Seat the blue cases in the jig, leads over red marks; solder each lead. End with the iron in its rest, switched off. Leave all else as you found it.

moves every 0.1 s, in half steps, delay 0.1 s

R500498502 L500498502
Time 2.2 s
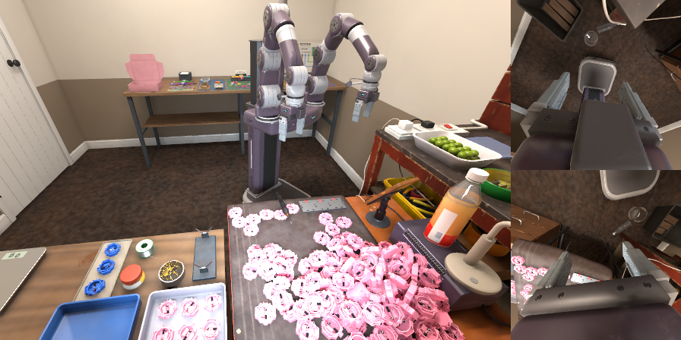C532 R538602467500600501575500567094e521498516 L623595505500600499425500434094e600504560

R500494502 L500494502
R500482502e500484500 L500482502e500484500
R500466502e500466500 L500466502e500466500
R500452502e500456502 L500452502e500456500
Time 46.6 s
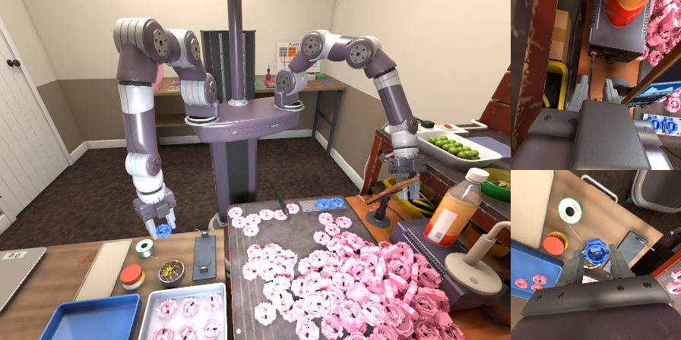C532 R439633371499600499565501576046e443510395 L626624390507581442401499487030e588526454

R604476533500476498500 L503540480492498497500
R604478533500476498500 L502520488
R604480533500478498500e541488513 L501506496e505508495
R604482533502478498500 L500500500498500500500
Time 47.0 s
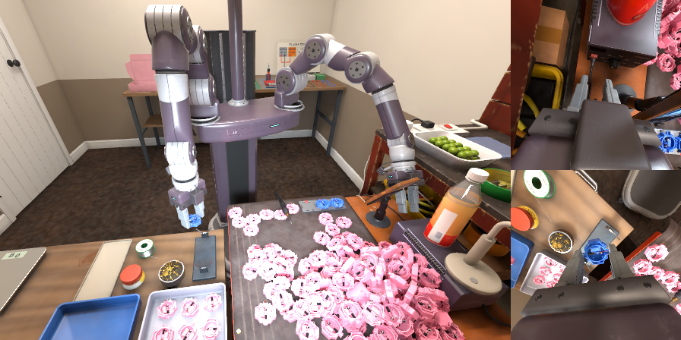C532 R460629378500600499552501585046e458505399 L627630387508579439401500487030e588533452

R606486533500476500500 L500498502
R608488534500476498500
R606492535500478498500
R604494535502478498500
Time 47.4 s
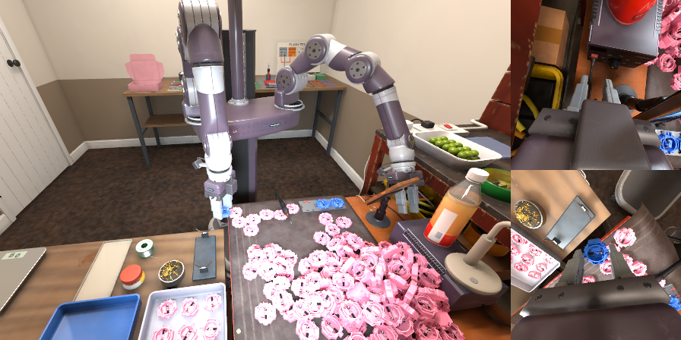C532 R479627383499600499539501592046e470503403 L627630387508579439401500487030e588533452

R604496533502476498500
R606498533501476496500
R606500533501478496500
R606498535500478498500
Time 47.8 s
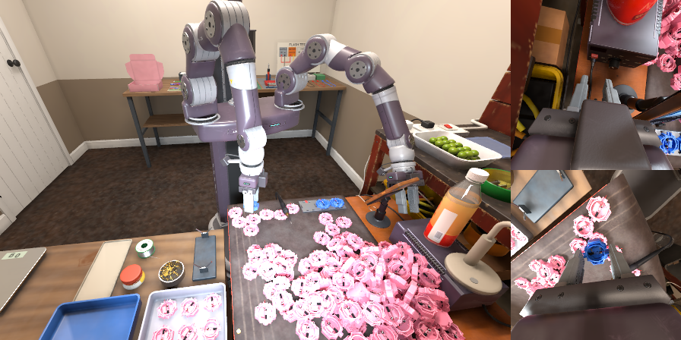C532 R504626391499600500522501598046e488504411 L627630387508579439401500487030e588533452

R604498535500476498500
R604500535500476498500
R606500533502476498500
R604500533502476498500
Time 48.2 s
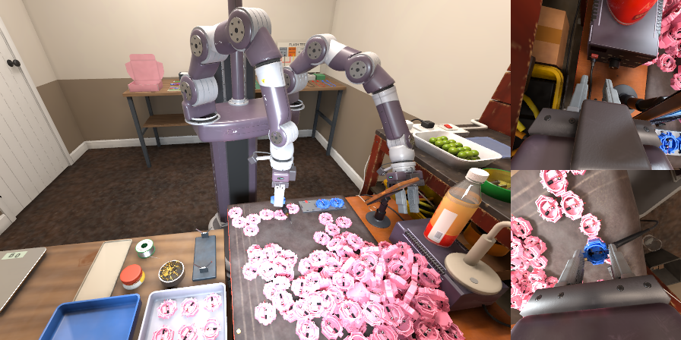C532 R525627397499600500505501600046e500507418 L627630387508579439401500487030e588533452

R604500535500478498500
R598502534500478498500
R577518526500482498500
R554534517501488496500
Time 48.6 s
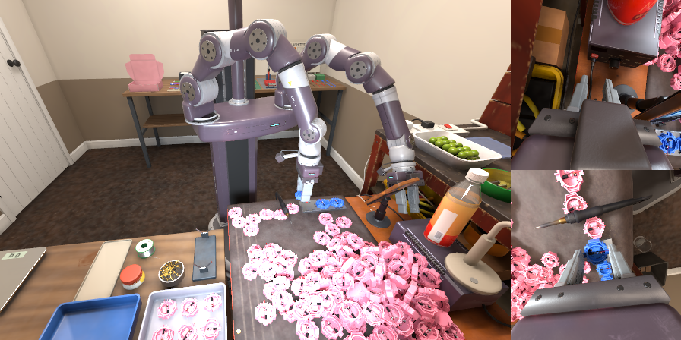C532 R545628404499600500490500599046e510514423 L627630387508579439401500487030e588533452

R527532508501494496500
R510522504
hold
hold
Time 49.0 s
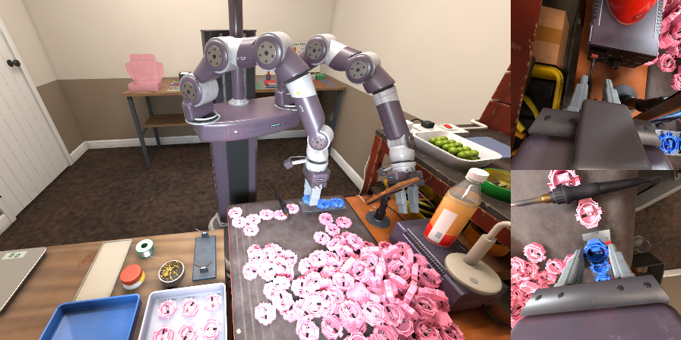C532 R549634404500600500487500599046e513519423 L627630387508579439401500487030e588533452

hold
hold
R498500500
R496500499 L494496499
